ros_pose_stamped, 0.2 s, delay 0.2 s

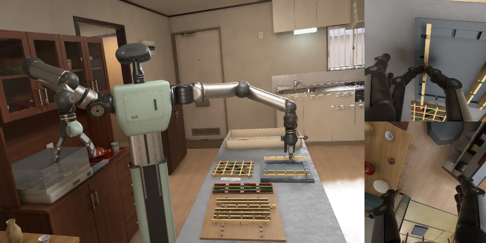R 445 -326 357, 0 0 -100, 0 100 0, 126, tips 0 -75 145, 23 74 147, 0 74 147, -23 74 147. L 179 819 65, -10 3 -99, 87 -48 -10, 0, tips 0 9 144, 23 -78 145, 0 -8 147, -23 -78 145. Base. Camera 1659 -128 687, -96 20 -20, 23 97 -11
right_pose: {position: {x: 0.4447, y: -0.3259, z: 0.3567}, orientation: {x: 0.000, y: -1.000, z: 0.000, w: 0.001}}
right_gripper: {position: 0.1261}
right_thumb: {thumb_x: 0.0000, thumb_y: -0.0753, thumb_z: 0.1451}
right_index: {index_x: 0.0230, index_y: 0.0736, index_z: 0.1467}
right_middle: {middle_x: 0.0000, middle_y: 0.0736, middle_z: 0.1467}
right_ring: {ring_x: -0.0230, ring_y: 0.0736, ring_z: 0.1467}
left_pose: {position: {x: 0.1787, y: 0.8190, z: 0.0655}, orientation: {x: -0.860, y: -0.507, z: 0.038, w: 0.038}}
left_gripper: {position: 0.0000}
left_thumb: {thumb_x: 0.0000, thumb_y: 0.0087, thumb_z: 0.1441}
left_index: {index_x: 0.0230, index_y: -0.0783, index_z: 0.1448}
left_middle: {middle_x: 0.0000, middle_y: -0.0083, middle_z: 0.1465}
left_ring: {ring_x: -0.0230, ring_y: -0.0784, ring_z: 0.1448}
base: {forward: 0.0000, left: 0.0000, turn_left: 0.000}

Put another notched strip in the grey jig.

right_pose: {position: {x: 0.4445, y: -0.3260, z: 0.3568}, orientation: {x: 0.000, y: -1.000, z: 0.000, w: 0.000}}
left_pose: {position: {x: 0.1797, y: 0.8176, z: 0.0654}, orientation: {x: -0.860, y: -0.508, z: 0.037, w: 0.038}}
left_thumb: {thumb_x: 0.0000, thumb_y: -0.0102, thumb_z: 0.1335}
left_index: {index_x: 0.0230, index_y: -0.0784, index_z: 0.1447}
left_middle: {middle_x: 0.0000, middle_y: 0.0227, middle_z: 0.1275}
left_ring: {ring_x: -0.0230, ring_y: -0.0788, ring_z: 0.1450}
